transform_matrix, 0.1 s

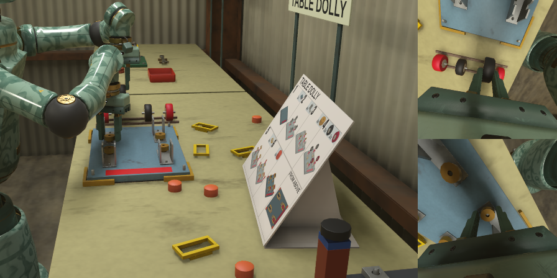R 440 -170 41, 0 0 -100, -91 42 0, 38. L 482 37 135, -1 0 -100, -100 0 1, 22. Base. Camera 458 -1515 495, 18 93 -33, 98 -19 2
right matrix: -0.424 -0.905 0.000 0.440 -0.905 0.424 -0.005 -0.170 0.004 -0.002 -1.000 0.041; gripper: 0.038
left matrix: -0.001 -1.000 -0.007 0.482 -1.000 0.001 0.003 0.037 -0.003 0.007 -1.000 0.135; gripper: 0.022
base: 0.000 0.000 0.000

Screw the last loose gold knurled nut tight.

right matrix: 0.059 -0.998 0.001 0.439 -0.998 -0.059 -0.004 -0.170 0.004 -0.001 -1.000 0.040
left matrix: -0.001 -1.000 -0.007 0.482 -1.000 0.001 0.003 0.036 -0.003 0.007 -1.000 0.135; gripper: 0.000
